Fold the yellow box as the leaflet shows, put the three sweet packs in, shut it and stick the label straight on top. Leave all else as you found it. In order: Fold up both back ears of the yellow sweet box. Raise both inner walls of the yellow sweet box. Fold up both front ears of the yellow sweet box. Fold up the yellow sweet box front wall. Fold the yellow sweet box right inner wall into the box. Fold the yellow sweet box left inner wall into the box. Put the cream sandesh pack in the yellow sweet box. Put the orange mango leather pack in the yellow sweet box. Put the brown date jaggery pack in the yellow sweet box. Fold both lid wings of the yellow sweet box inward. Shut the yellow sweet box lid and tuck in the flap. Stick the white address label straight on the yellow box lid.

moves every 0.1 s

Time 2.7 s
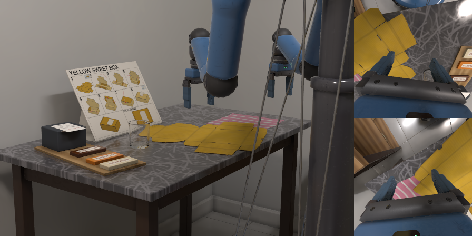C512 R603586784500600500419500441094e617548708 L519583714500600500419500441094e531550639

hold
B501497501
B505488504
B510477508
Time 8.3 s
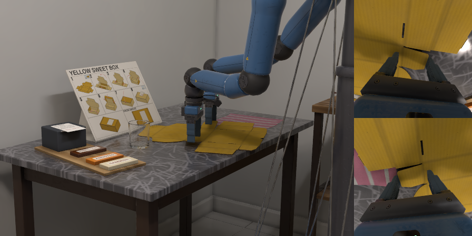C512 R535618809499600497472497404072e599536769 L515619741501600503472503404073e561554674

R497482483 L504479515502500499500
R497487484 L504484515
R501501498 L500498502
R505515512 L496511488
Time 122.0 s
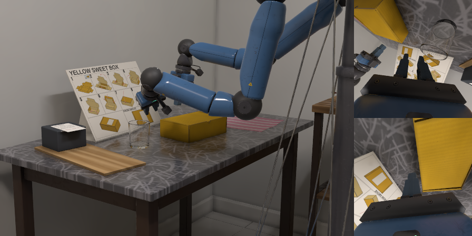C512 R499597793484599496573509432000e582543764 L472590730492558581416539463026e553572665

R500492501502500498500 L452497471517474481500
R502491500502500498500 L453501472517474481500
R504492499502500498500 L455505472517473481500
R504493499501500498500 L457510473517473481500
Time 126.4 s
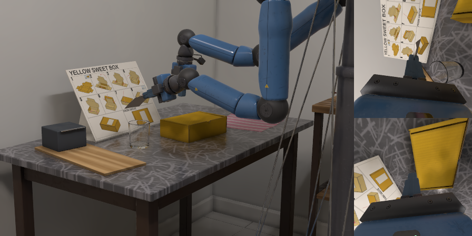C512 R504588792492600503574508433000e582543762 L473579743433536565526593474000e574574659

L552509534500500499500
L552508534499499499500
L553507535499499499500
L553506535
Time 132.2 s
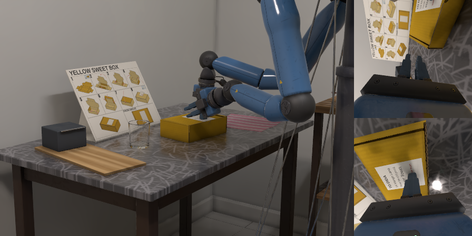C512 R525608773492600502574507433000e605563750 L509593736434545561533589469016e587567631

L499501501
hold
hold
hold
R501493500 L499499500500500500514
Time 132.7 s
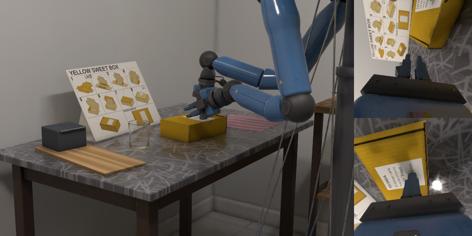C512 R525608773492600502574507433000e605563750 L509594736434545561533589469016e587567631

R504481502500501501530 L498498498
R514468507501504506500 L498496496
R527462512503506511500 L498494494
R538464517505508515500 L499493494
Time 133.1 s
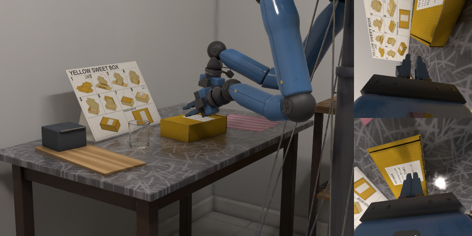C512 R531595776484599505569515429012e612567749 L508592735434545561533589469016e588566631

R544469519505510517500 L499493495
R537477516504508515500 L498495496
R525485512503505510500 L498497497
R511493506502503505500
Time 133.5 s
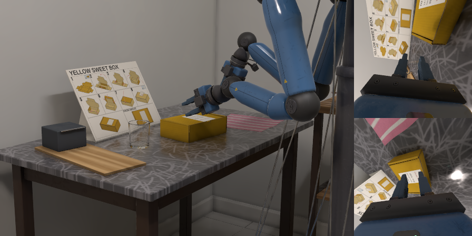C512 R547585783464592514555533424030e630572745 L507590733434545561533589469030e590566631

hold
R500500500
hold
hold
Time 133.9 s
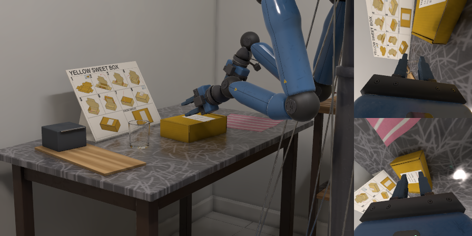C512 R548584783463592515554534423030e631572745 L507590733434545561533589469030e590566631

hold
L501500500
L501499499
hold
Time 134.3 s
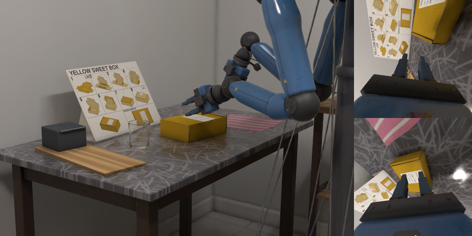C512 R548584783463592515554534423030e631572745 L507590733434545561533589469030e590566630

R500500500
hold
hold
hold
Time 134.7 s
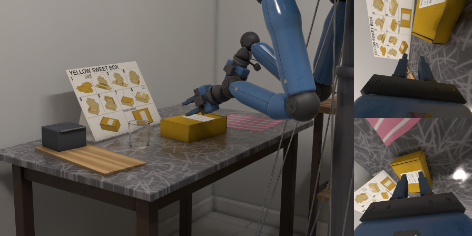C512 R548584783463592515554534423030e631572745 L507590733434545561533589469030e590566630

hold
hold
hold
hold
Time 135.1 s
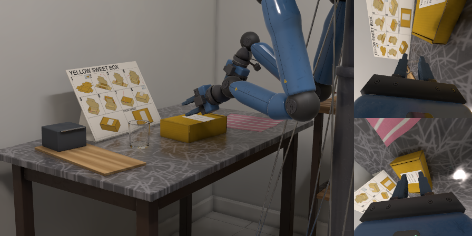C512 R548584783463592515554534423030e631572745 L507590733434545561533589469030e590566630

done
